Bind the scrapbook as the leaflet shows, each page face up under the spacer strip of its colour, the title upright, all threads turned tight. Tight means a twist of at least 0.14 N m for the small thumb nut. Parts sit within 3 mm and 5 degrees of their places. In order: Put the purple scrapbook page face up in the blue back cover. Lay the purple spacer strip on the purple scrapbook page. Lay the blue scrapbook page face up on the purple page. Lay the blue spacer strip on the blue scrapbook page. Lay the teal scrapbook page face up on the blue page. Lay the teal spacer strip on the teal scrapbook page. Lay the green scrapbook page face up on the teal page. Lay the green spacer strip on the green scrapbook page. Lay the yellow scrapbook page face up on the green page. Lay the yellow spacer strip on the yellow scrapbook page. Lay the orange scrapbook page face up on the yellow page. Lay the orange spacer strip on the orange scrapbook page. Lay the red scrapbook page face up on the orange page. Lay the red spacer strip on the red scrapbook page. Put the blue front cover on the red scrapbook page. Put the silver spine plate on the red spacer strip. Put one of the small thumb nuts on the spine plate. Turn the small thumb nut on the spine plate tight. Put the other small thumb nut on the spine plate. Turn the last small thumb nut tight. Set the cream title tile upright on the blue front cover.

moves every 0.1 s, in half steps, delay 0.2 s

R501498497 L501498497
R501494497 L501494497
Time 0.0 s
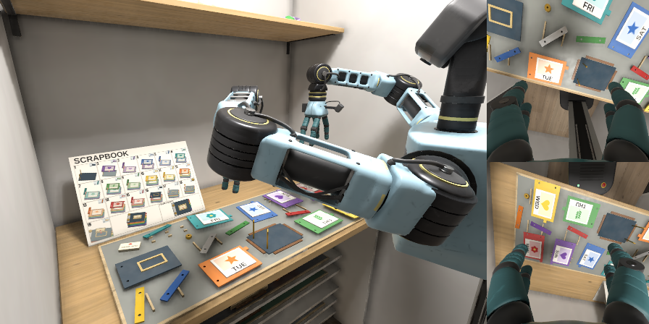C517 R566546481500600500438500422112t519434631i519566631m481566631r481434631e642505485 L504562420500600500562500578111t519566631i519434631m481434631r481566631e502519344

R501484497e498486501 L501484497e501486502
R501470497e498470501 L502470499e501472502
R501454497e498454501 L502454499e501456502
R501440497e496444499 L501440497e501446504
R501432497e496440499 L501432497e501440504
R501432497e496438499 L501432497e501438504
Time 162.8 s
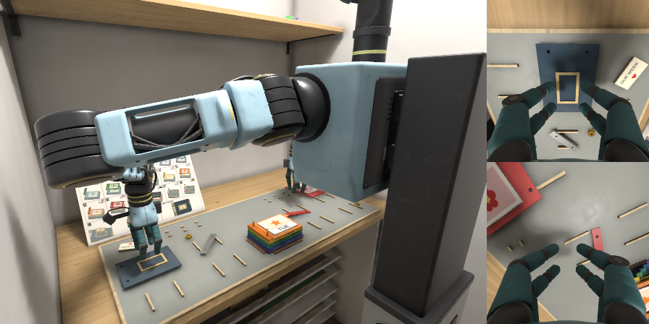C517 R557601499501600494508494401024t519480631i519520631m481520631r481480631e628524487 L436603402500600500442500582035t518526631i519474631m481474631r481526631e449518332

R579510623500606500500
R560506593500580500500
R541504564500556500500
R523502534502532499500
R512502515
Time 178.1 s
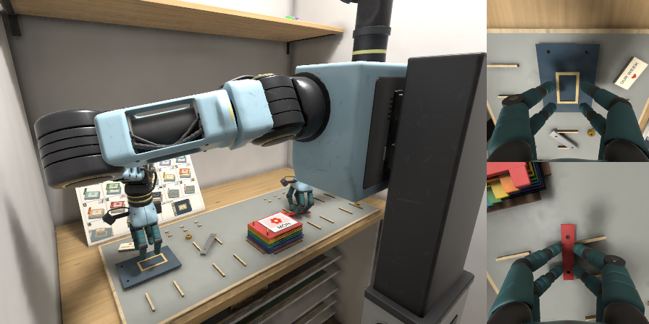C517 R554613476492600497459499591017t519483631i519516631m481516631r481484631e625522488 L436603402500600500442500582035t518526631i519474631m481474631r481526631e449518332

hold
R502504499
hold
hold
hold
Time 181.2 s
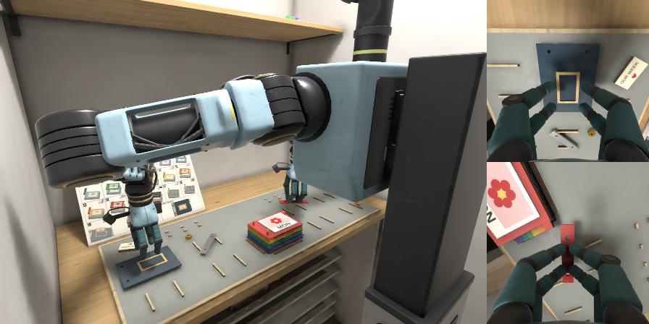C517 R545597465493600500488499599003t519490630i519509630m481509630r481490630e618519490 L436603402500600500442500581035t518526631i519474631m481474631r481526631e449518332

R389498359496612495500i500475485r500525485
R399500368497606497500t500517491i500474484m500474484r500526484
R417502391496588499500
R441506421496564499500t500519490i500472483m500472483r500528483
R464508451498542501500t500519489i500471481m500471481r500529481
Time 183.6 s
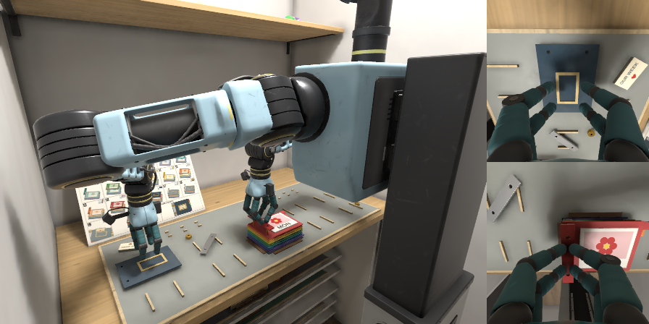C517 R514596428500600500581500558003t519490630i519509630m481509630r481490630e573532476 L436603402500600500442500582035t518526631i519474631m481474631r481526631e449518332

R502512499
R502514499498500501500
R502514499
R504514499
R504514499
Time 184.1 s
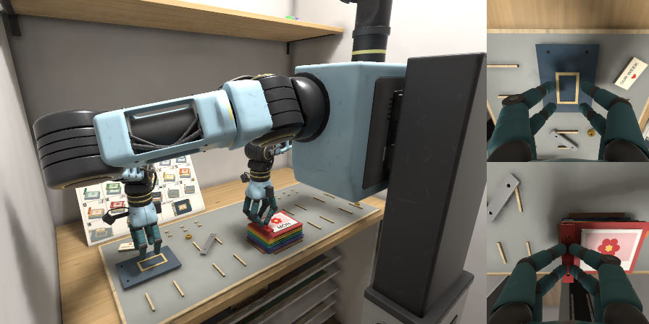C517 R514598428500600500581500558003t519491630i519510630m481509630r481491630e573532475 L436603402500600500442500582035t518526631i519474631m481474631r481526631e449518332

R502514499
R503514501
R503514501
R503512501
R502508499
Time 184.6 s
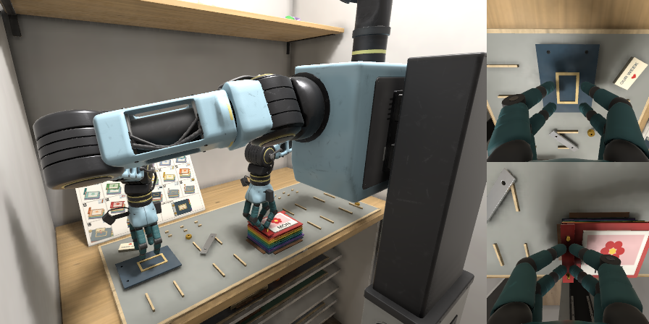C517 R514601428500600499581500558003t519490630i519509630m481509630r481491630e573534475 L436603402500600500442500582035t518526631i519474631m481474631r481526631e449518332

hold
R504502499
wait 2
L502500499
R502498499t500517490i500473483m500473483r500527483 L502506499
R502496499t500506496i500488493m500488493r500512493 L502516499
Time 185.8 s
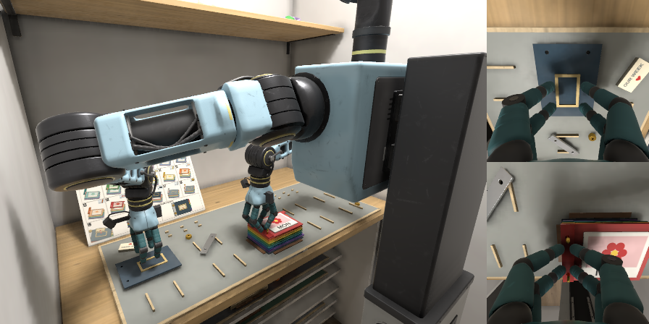C517 R514602428500600499581500558011t519485630i519513630m481513630r481487630e573534475 L436607402500600500442500582035t518526631i519474631m481474631r481526631e449519333

R504466501 L502524499
R503462501 L502516499
R502462499 L504510499
R502472499
hold
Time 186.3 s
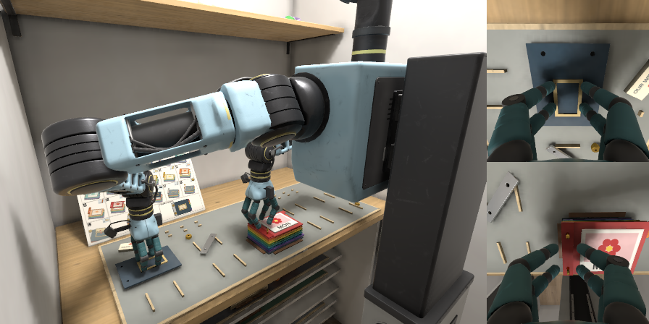C517 R514597428500600499581500558025t519479631i519520631m481521631r481479631e573532476 L436613401500600500442500582035t518526631i519474631m481474631r481526631e449521335

L502502499
hold
hold
Lt500493500i500506500m500506500r500494500
Lt500487500i500513500m500512500r500488500
Lt500487500m500513500r500487500
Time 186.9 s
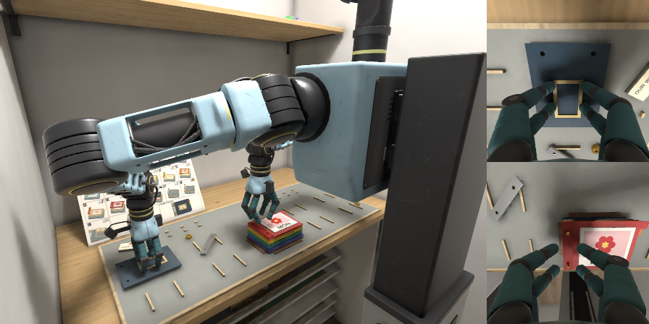C517 R514594428500600499581500558025t519480631i519520631m481521631r481479631e573531476 L436613401500600500442500582036t518526631i519474631m481474631r481526631e449521335

Lt500494499
Lt500490495i500515494m500515494r500486494
Lt500481490i500528486m500528486r500473486
Lt500474486i500537478m500537478r500463478
Lt500474487i500537479m500537479
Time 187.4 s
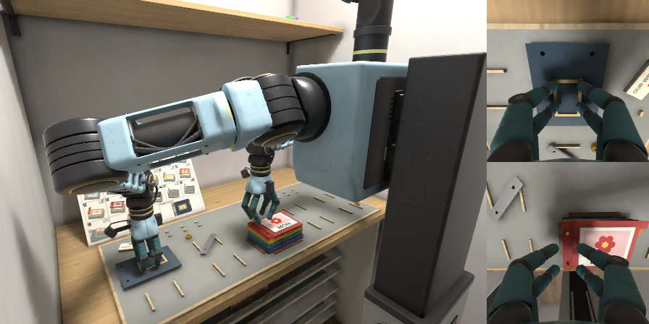C517 R514594428500600499581500558025t519480631i519520631m481521631r481479631e573531476 L436613402500600500442500582026t519521632i519478633m481479633r481521633e449521335

Lt500474488r500464480
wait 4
R513500506500496500500 L508490499
R529502515500492500500 L516472503
R556504533501484502500 L541436515
R586506551501478502500 L571406526
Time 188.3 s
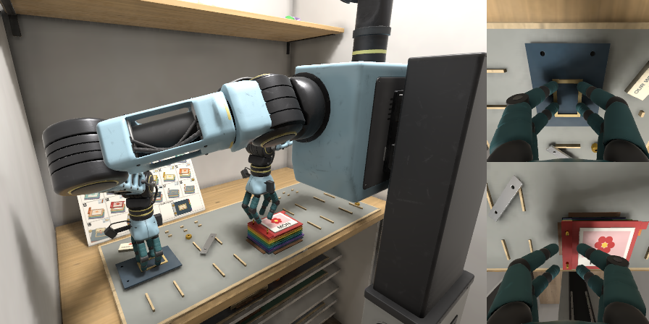C517 R515594428500600499581500559025t519480631i519520631m481521631r481479631e573531476 L436613401501600500442500581026t519521631i519478632m481478632r481521632e449521335

R615508568500470500500 L608398541e494476506
R634510580499464498500 L639410551e490490531
R647512586499460498500 L658438559
R650512589499458498500 L669466564
R653512591499458498500 L673484564
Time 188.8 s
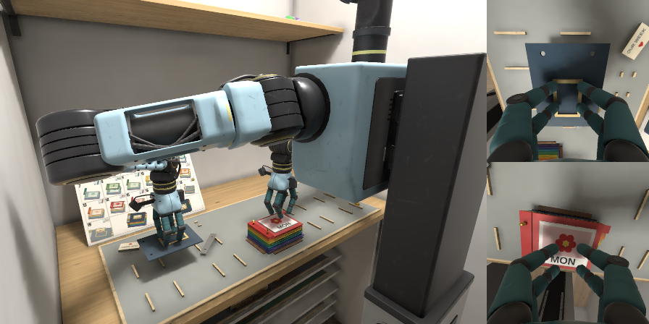C517 R534596440499600500569501573025t519480631i519520631m481521631r481479631e591529486 L454596409499600501442499581026t519521631i519478632m481478632r481521632e448518335

R654512590501458497500 L676494566
R654512590501458497500 L677496565
R654512590501458497500 L676498566e524548653
R654514590499458498500 L675500564e540546658
R653514591499458498500 L672500562
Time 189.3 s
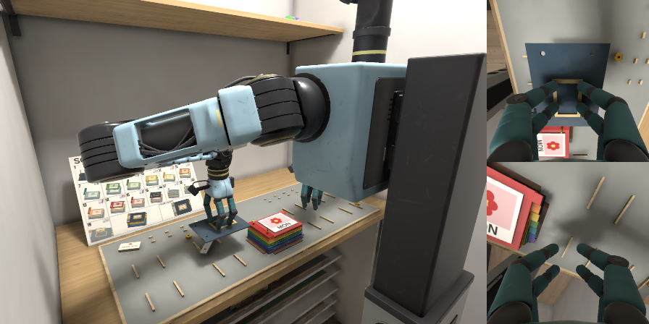C517 R564598458499600500545501589025t519480631i519520631m481521631r481479631e628521488 L488593422499600500442500581026t519521631i519478632m481478632r481521632e447525355

R653514591500458500500 L660500558
R653512591502456499500 L643500552
R653512591502456499500 L611502537
R649510587501458497500 L577506526
R639510581501462497500e551480421 L543506513
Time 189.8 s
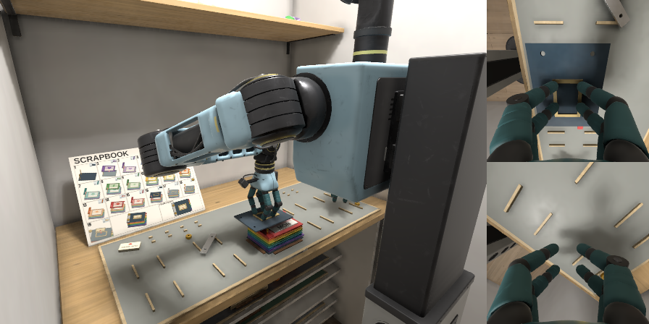C517 R594601477499600499517501599025t519480631i519520631m481521631r481479631e661513469 L520594434499600499442500582026t519521631i519478632m481478632r481521632e458534386

R622508570501466497500e534486439
R593506554502474499500e522492460
R564504537502482499500e514494478
R535502522e506498492
R516502509502494499500e502500499
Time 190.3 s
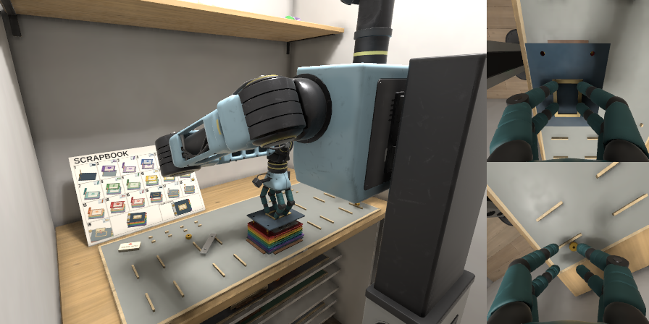C517 R619603492499600499493501600025t519480631i519520631m481521631r481479631e671509453 L528595437500600500442500581026t519521631i519478632m481478632r481521632e465537393

Re501500502
R501500497 L499498498
hold
hold
hold
hold
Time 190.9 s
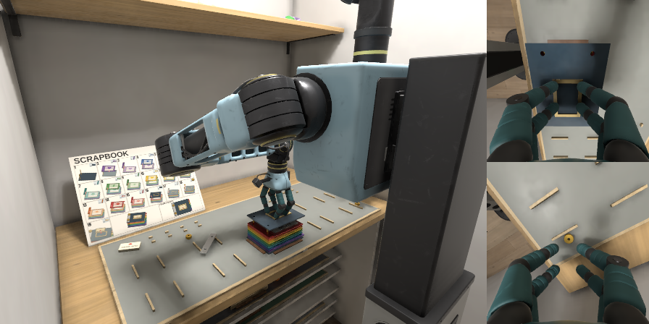C517 R623604494500600500489500599025t519480631i519520631m481521631r481479631e672508452 L528595437500600500442500582026t518521631i519478632m481478632r481521632e465537393

hold
R497498497 L499500496
R496498495 L496500495
hold
hold
R499498496
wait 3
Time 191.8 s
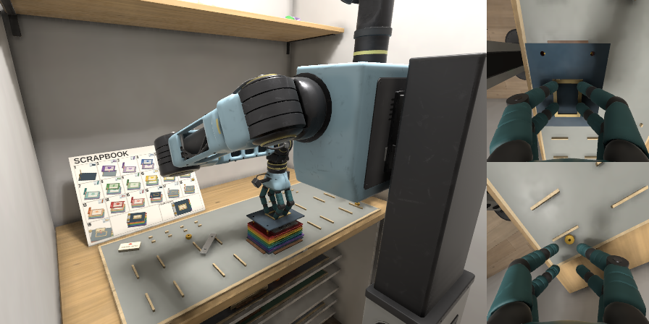C517 R622604494500600500489500599025t519480631i519520631m481521631r481479631e672508452 L527595437500600500442500582026t518521631i519478632m481478632r481521632e464537393

L499500498
L499502498
L499506498
L499510498
L501512497
L501514497
L501514497
L499514498
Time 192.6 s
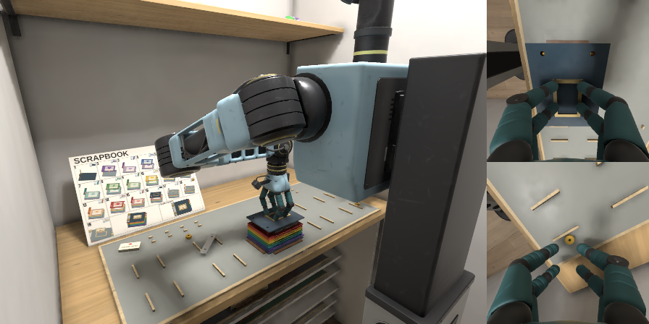C517 R622604494500600500489500599025t519480631i519520631m481521631r481479631e672508452 L527596437500600500442500582026t518521631i519478632m481478632r481521632e465537393

L499514498
L499514496
L499514496
L499510496
L499506498
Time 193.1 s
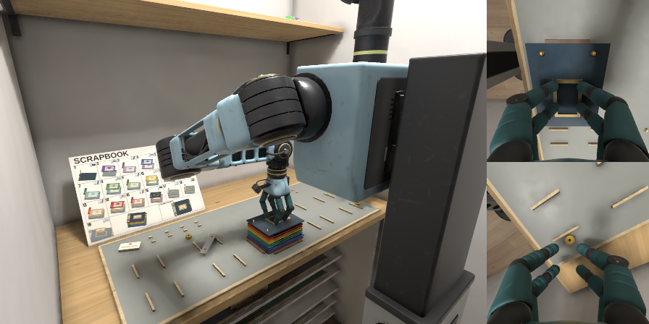C517 R622604494500600500489500599025t519480631i519520631m481521631r481479631e672508452 L527600437500600500442500582026t518521631i519478632m481478632r481521632e465538393

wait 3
Lt500477490i500533483m500533483r500468483
L499498498t500490496i500517493m500517493r500483493
Lt500503499i500499498m500499498r500501498
Lt500507500i500494499m500494499r500507499
L501492497t500508501i500493500m500492500r500508500
L499484496t500506501
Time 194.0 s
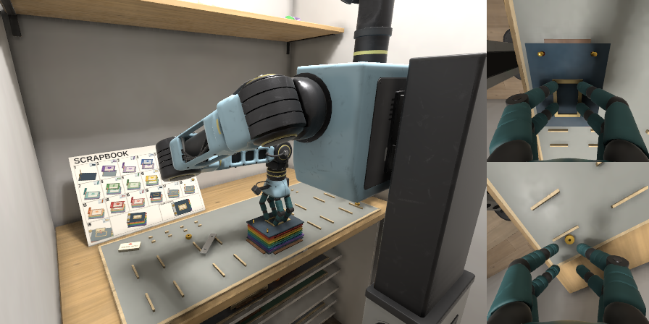C517 R622604494500600500489500599025t519480631i519520631m481521631r481479631e672508452 L527600437500600500442500582026t518521631i519478631m481478631r481521631e465539392

L494474496500498500500t500502500m500497500r500503500
L485468495500494500500i500499500
L458474489500484500500
L428480483500470500500
L387488474500454500500
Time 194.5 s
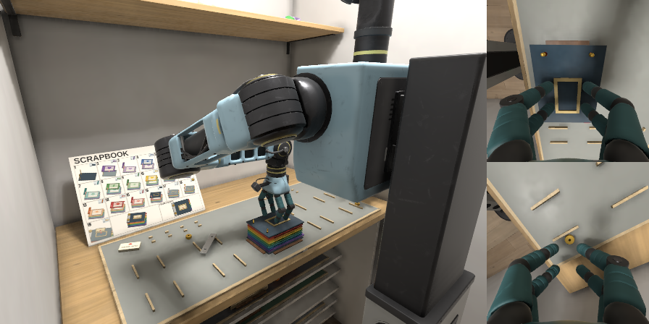C517 R622604494500600500489500599025t519480631i519520631m481521631r481479631e672508452 L527597437500600500441500581040t518528631i519472631m481471631r481528631e464538392

L355494466500440500500
L331502464500430500500
L324512462500426500500e449466374
L332532463500430500500
L348550466499438503500
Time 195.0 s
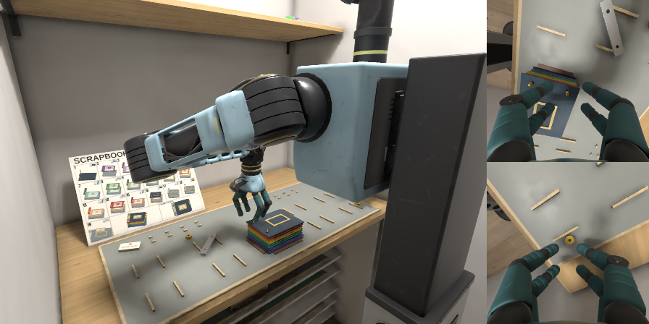C517 R622604494500600500489500599025t519480631i519520631m481521631r481479631e672508452 L504595432501600500419500559040t518528631i519472631m481471631r481528631e453534375

L382554471499452503500
L416546479499466503500
L453530487501480502500
L476516493
hold
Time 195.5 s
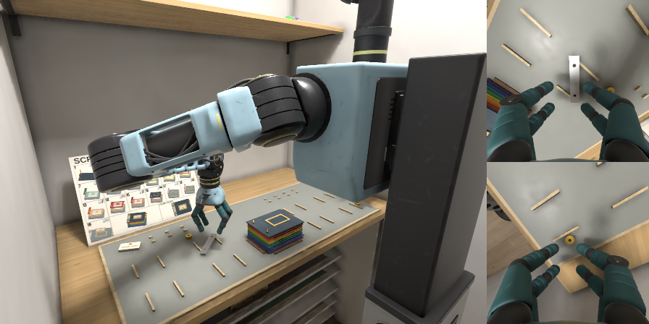C517 R622604494500600500489500599025t519480631i519520631m481521631r481479631e672508452 L477603427501600500402501522040t518528631i519472631m481471631r481528631e449531357

hold
hold
hold
L501508497t500490500i500510500m500511500r500490500
L501516497t500494499i500509499m500509499r500492499
L502524499t500496500i500503500m500503500r500497500
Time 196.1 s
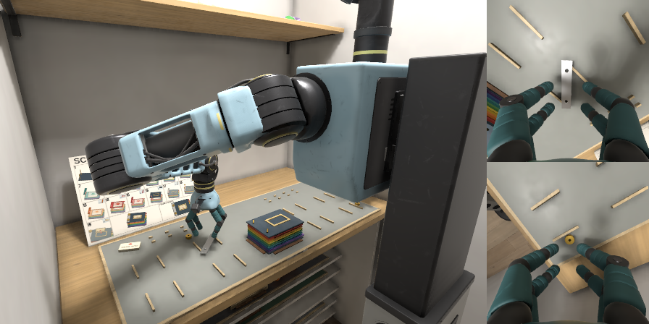C517 R622604494500600500489500599025t519480631i519520631m481521631r481479631e672508452 L474605426500600500402500518040t518528631i519472631m481471631r481528631e449531356

L502526499500502500500t500496500i500504500m500504500r500496500
L503528501r500497501
L501528502
L500526500t500492497i500512496m500512496r500489496
L499524498t500499500i500501500m500501500r500499500
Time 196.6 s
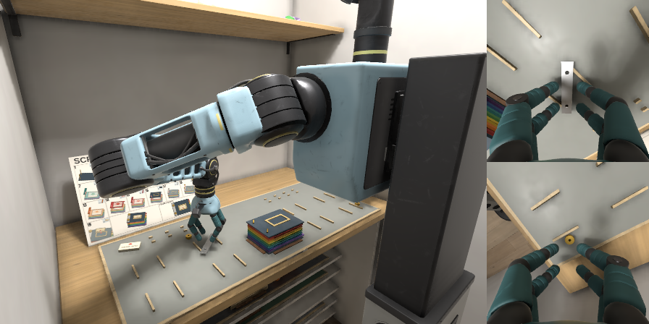C517 R622604494500600500489500599025t519480631i519520631m481521631r481479631e672508452 L474610426500600500402500519023t518519631i519480631m481480631r481520631e449533357

L499518498
hold
L501506497t500502501
L501502497
hold
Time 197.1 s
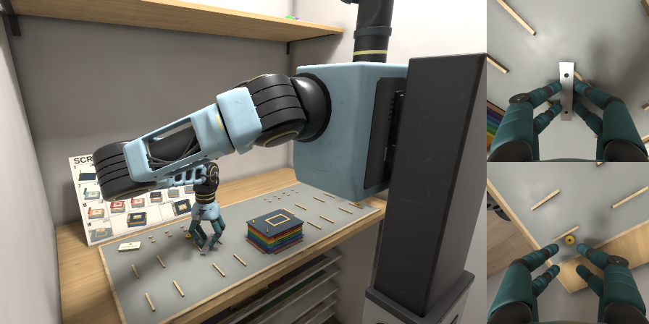C517 R622604494500600500489500599025t519480631i519520631m481521631r481479631e672508452 L474614427500600500402500519017t518517631i519483631m481483630r481517631e450534358

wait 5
Lt500500499
hold
L499488498
L499466498
L499448498
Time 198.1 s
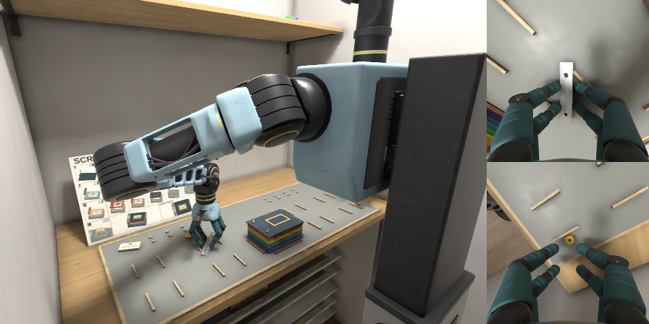C517 R622604494500600500489500599025t519480631i519520631m481521631r481479631e672508452 L474614426500600500402500519019t518518631i519482631m481483631r481518631e450535358

L499440498
L499452498
hold
hold
hold
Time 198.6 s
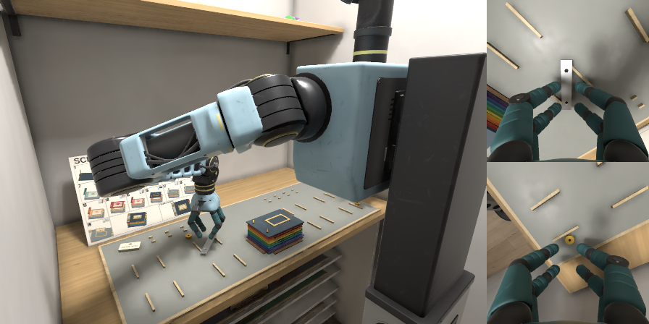C517 R622604494500600500489500599025t519480631i519520631m481521631r481479631e672508452 L474606426500600500402500519019t518518630i519482631m481483631r481518631e449531356

hold
hold
L501506497t500499500i500503499m500503499r500497499
L502516499t500492497i500514495m500514495r500485495
L504526499t500498500i500505499m500504499r500495499
L504530499t500490497i500515494m500515494r500485494
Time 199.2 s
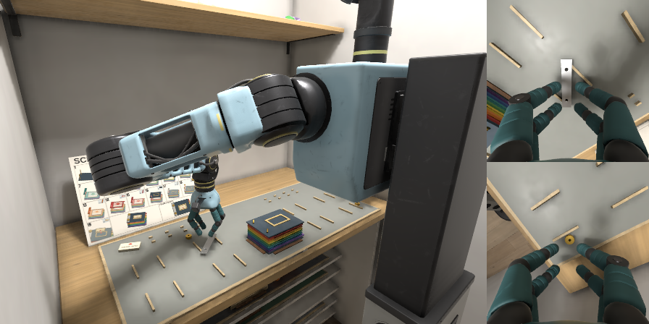C517 R622604494500600500489500599025t519480631i519520631m481521631r481479631e672508452 L474605426500600500402500519017t518517630i519484630m481484630r481517630e449531356

L504532499t500501501i500500501m500500501r500500501
L504532499t500494497i500510496m500510496r500490496
L502530499t500505502i500490504m500492503r500508503e503506509
L502524499m500492503
L499518498t500505503m500492503r500508503
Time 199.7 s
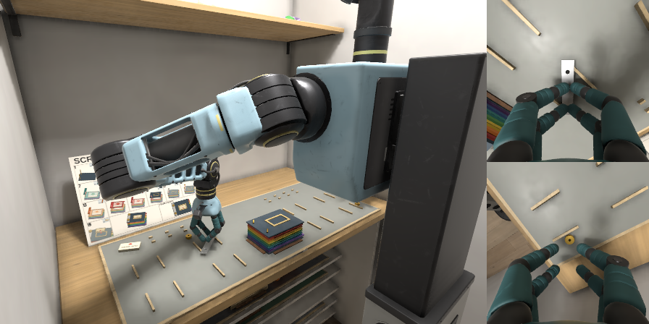C517 R622604494500600500489500599025t519480631i519520631m481521631r481479631e672508452 L474611427500600500402500519000t519510628i519496627m481494628r481506628e450534358

L499512498
hold
hold
hold
hold
hold
